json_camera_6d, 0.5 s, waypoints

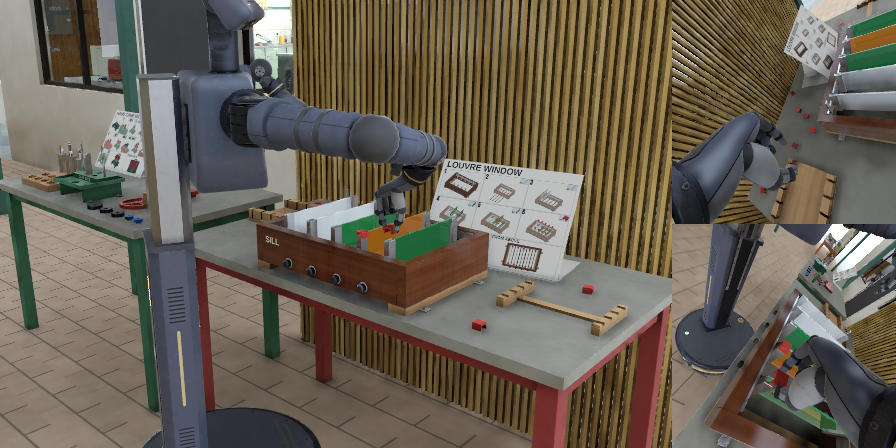R 131 5 1702, 2 96 29, -73 -18 66, 8, tips 15 30 124, 16 61 125, 6 45 63, -10 42 56, -22 42 51. L -127 -288 2231, 1 96 29, -100 2 -2, 20, tips 15 -22 124, 15 -72 125, 6 -43 74, -10 -40 66, -21 -39 59. Base. Camera 683, -1 -96 -28
{"right": {"position": [0.131, 0.005, 1.702], "rotation": [-0.684, 0.221, -0.695, -0.729, -0.185, 0.659], "gripper": 0.008, "thumb": [0.015, 0.030, 0.124], "index": [0.016, 0.061, 0.125], "middle": [0.006, 0.045, 0.063], "ring": [-0.010, 0.042, 0.056], "little": [-0.022, 0.042, 0.051]}, "left": {"position": [-0.127, -0.288, 2.231], "rotation": [0.027, 0.285, -0.958, -1.000, 0.021, -0.022], "gripper": 0.020, "thumb": [0.015, -0.022, 0.124], "index": [0.015, -0.072, 0.125], "middle": [0.006, -0.043, 0.074], "ring": [-0.010, -0.040, 0.066], "little": [-0.021, -0.039, 0.059]}, "base": [0.000, 0.000, 0.000]}

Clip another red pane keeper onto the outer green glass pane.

{"right": {"position": [0.130, 0.019, 1.708], "rotation": [-0.704, 0.189, -0.685, -0.711, -0.193, 0.676], "gripper": 0.000, "thumb": [0.019, 0.064, 0.109], "index": [0.023, 0.026, 0.107], "middle": [0.006, 0.044, 0.064], "ring": [-0.010, 0.042, 0.057], "little": [-0.021, 0.041, 0.051]}, "left": {"position": [-0.127, -0.288, 2.231], "rotation": [0.023, 0.279, -0.960, -1.000, 0.021, -0.018], "gripper": 0.021, "thumb": [0.015, -0.022, 0.124], "index": [0.015, -0.072, 0.125], "middle": [0.006, -0.043, 0.075], "ring": [-0.010, -0.040, 0.066], "little": [-0.021, -0.039, 0.059]}, "base": [0.000, 0.000, -0.001]}
